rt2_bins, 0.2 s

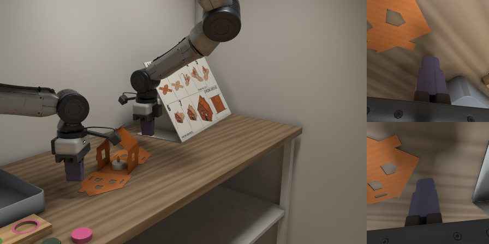R 368 -322 56, 3 -2 -100, 71 -70 3, 0. L 104 -57 56, -2 2 -100, -89 45 3, 0. Base. Camera -804 26 455, 89 -36 -29, -37 -93 0

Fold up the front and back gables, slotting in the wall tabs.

0 142 135 124 126 127 146 255 114 120 124 130 130 107 254 128 128 128
